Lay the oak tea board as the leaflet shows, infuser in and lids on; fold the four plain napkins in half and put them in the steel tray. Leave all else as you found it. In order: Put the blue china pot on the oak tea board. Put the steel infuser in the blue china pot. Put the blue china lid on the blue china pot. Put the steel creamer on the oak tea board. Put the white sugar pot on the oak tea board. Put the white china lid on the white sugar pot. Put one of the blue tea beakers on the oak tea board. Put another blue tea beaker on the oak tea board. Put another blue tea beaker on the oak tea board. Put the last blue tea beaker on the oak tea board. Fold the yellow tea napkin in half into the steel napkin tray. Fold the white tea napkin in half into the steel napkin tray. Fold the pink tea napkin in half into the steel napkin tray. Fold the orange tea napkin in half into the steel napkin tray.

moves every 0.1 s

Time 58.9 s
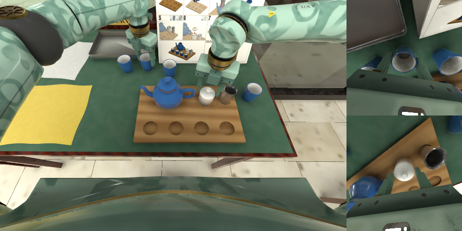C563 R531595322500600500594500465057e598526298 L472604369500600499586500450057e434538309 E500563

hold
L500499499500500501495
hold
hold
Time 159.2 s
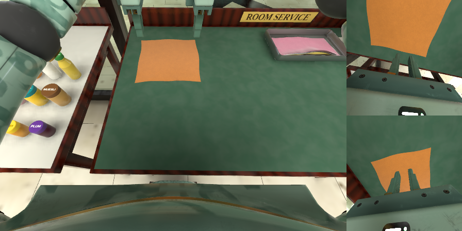C563 R520570366500600500501500400022e559515305 L473570366500600500502500400022e434535307 E500563

R498514502 L499515502
R497522504500499500500 L498522504
R497525505 L498525504
R498525505500499500500 L497526503500499500500
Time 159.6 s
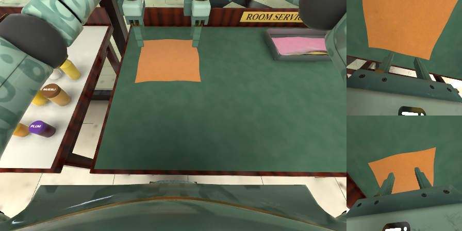C563 R519578368500600500502500400055e557520306 L472578367500600500502500400055e435540307 E500563

R498524505 L497525503
R498524504 L498524503
R498522503500499500500 L499522502
R499519502 L500520501
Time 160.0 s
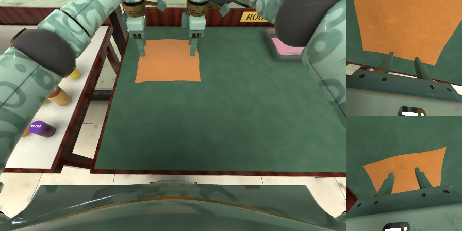C563 R519589370500600499503499400055e553527306 L471589368500600500503500400055e436546306 E500563

R499517500 L500517500
R500515499 L500515499
R500513499 L500513499
R500511500 L500511499
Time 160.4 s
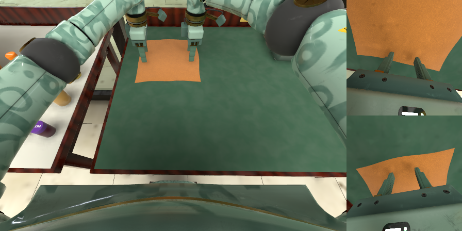C563 R518596370500600500503500400055e552532306 L471596369500600500503500400055e436550306 E500563

R500509500 L500509499
R500507499 L500507500
R500505499 L500505500
L500503499
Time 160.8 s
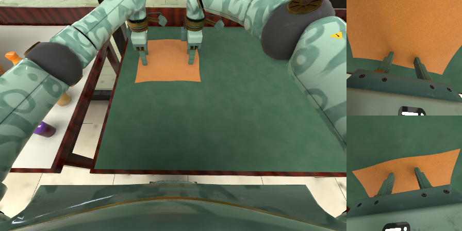C563 R518599370500600500503500400055e551534306 L471599369500600500503500400055e436551306 E500563

R500502499
hold
hold
R500502499500500500494 L500502499500500500494
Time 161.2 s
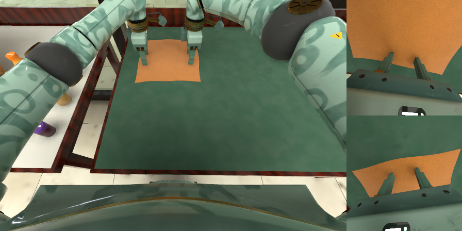C563 R518599370500600500503500400055e552534307 L471599369500600500503500400055e436551306 E500563

hold
L500502500500500500494
R500502500499500500494 L500502500
L500502500500500500494
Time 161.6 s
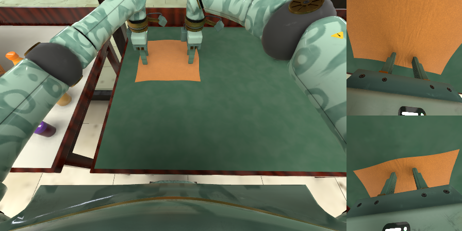C563 R518599370500600500503500400044e551534307 L471599369500600500502500400044e436551306 E500563

R500502500500500500494
L500502500500499500494
R500502499499500500494
L500502500500500500494
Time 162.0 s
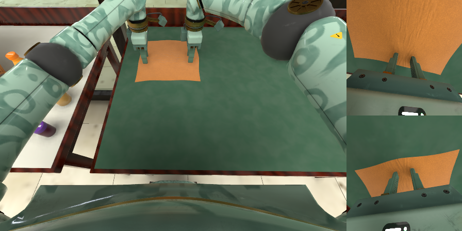C563 R518599370500600500503500400033e551534307 L472599369500600500503500400033e436551306 E500563

R500502499500500500494
L500502500500500500494
R500502499499500500494
L500502500500500500494
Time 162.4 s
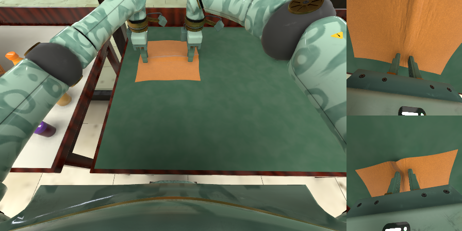C563 R518599370500600500503500400022e551534307 L472599369500600500503500400022e436551306 E500563

R500502500500500500494
L500502500500500500494
R501502500500500500494
L499502500500500500497
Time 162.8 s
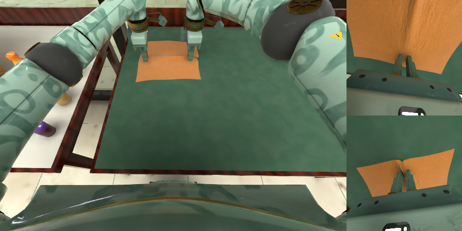C563 R518599370500600500503500400011e552534307 L472599369500600500503500400011e436551306 E500563

R501502500500500500497
L499502500500499500497
R501502500500500499497
hold
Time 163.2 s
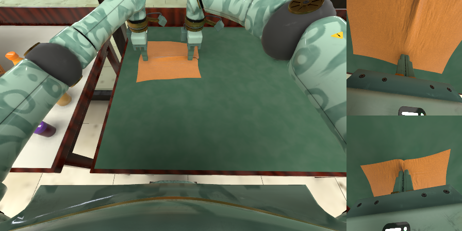C563 R518599370499600500503500400002e552534307 L472599369501600500503500400000e436551306 E500563

hold
hold
hold
L500499500499500501500
L500497500
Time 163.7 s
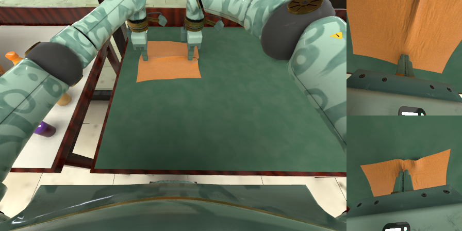C563 R518599370500600500503500400002e551534307 L472599369500600499503499400000e437551306 E500563

L500494500
L500493499
L500493500
L500494500
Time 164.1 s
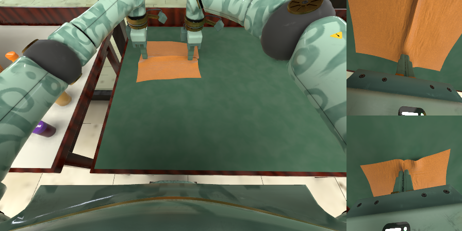C563 R518599370500600500503500400002e551534307 L472596369500600500503500400000e437550306 E500563

hold
hold
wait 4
L500500501
hold
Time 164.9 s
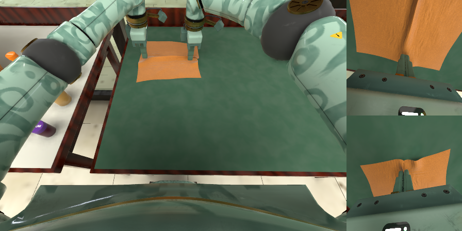C563 R518599370500600500503500400002e551534307 L471596369500600499503499400000e437549306 E500563

hold
hold
L502500500500500500540
L503499500500500500540
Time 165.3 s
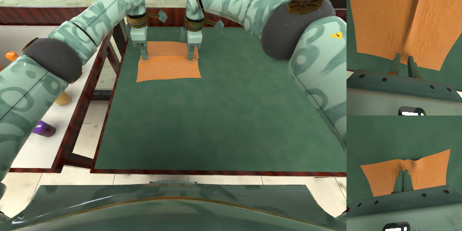C563 R518599370500600500503500400002e551534307 L472596369500600499503499400035e437549306 E500563

L505499500501500500535
L505499500
L504500500
L503501501
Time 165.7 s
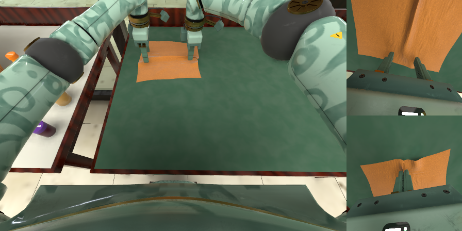C563 R518599370500600500503500400002e551534307 L474596369500600500503500400055e438549306 E500563

L502504500
L501505500
L500506500
L500505500
